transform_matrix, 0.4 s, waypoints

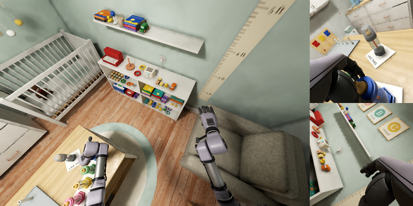R 408 -369 1163, 42 -38 -82, 89 2 45, 96, tips 15 -12 123, 26 105 124, 5 106 125, -16 106 122, -40 102 103. L 340 456 927, 0 0 -100, 35 -94 0, 48, tips 16 -14 124, 23 -78 125, 5 -76 125, -12 -42 56, -28 -40 52. Base. Camera 224 -12 1800, 48 -9 -87, -19 -98 0
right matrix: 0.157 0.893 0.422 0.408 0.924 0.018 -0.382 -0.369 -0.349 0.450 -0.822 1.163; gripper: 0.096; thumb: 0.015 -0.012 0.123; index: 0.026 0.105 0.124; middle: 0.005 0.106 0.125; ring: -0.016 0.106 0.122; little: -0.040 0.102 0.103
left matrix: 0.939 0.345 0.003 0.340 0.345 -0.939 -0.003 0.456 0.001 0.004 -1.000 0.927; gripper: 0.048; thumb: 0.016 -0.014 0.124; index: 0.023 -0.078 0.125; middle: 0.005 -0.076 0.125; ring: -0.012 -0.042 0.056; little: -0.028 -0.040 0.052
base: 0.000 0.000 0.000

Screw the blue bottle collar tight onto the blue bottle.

right matrix: 0.165 0.896 0.413 0.407 0.925 0.004 -0.379 -0.369 -0.341 0.445 -0.828 1.163
left matrix: 0.982 -0.189 0.007 0.340 -0.189 -0.982 -0.007 0.456 0.009 0.006 -1.000 0.925; gripper: 0.033; thumb: 0.015 -0.017 0.124; index: 0.023 -0.074 0.125; middle: 0.005 -0.073 0.125; ring: -0.012 -0.041 0.061; little: -0.028 -0.039 0.055
